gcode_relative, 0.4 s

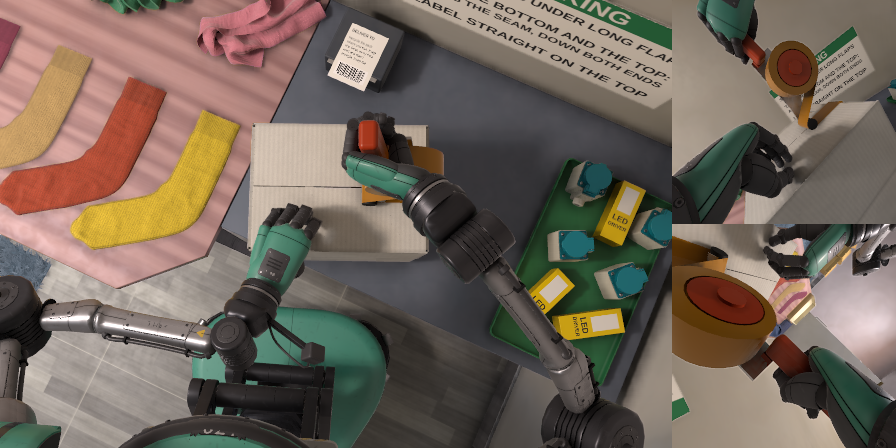R 504 -155 468, 98 14 -14, -18 88 -43, 0, tips 37 74 95, 19 33 93, 6 30 76, -8 25 74, -18 28 83. L 366 -73 250, 44 -18 -88, -84 27 -47, 6, tips 15 -39 123, 21 -60 126, 4 -60 125, -13 -61 122, -27 -63 110. Base. Camera 269 -131 1199, 12 2 -99, 8 -100 -1

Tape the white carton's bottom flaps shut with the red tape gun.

T1 G91 G1 X-1.8 Y30.5 Z-1.5 A-3.7 B-0.2 C0.0 S0.0
T2 G91 G1 X0.5 Y-0.5 Z0.0 A0.0 B0.0 C0.0 S29.8
T2 M100 (thumb) 0.3 4.5 0.4
